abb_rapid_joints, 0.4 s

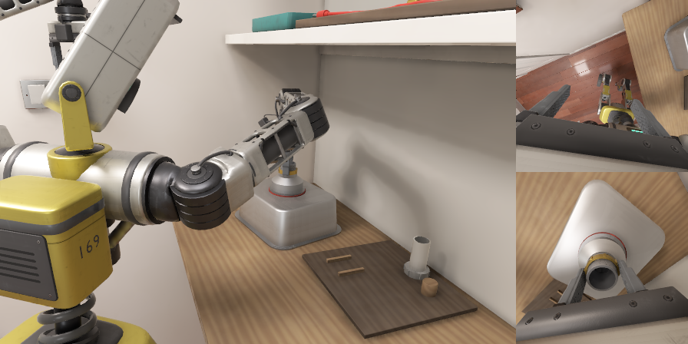R joints 111 30 -115 55 -67 89 109, 579 -269 1034, 0 0 -100, 100 4 0, 57. L joints -13 146 50 82 146 -113 37, 333 228 1318, 0 0 -100, 0 -100 0, 110. Torso joints 398. Base. Camera -468 -459 1388, 91 25 -33, 26 -96 1
T_ROB_R: MoveAbsJ [111.0,29.7,-115.4,54.6,-66.8,89.1,108.5], vmax, fine, tool0;
T_ROB_R: g_MoveTo 57.1;
T_ROB_L: MoveAbsJ [-12.6,146.5,49.9,81.6,146.1,-112.8,36.7], vmax, fine, tool0;
T_ROB_L: g_MoveTo 110.0;
Set_torso [397.9];
Set_base [0.0,0.0,0.0];

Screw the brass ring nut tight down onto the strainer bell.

T_ROB_R: MoveAbsJ [111.2,29.9,-115.7,54.8,-66.6,88.9,113.8], vmax, fine, tool0;
T_ROB_R: g_MoveTo 51.0;
T_ROB_L: MoveAbsJ [-12.6,146.5,49.9,81.6,146.1,-112.8,36.8], vmax, fine, tool0;
Set_base [0.0,0.1,0.0];
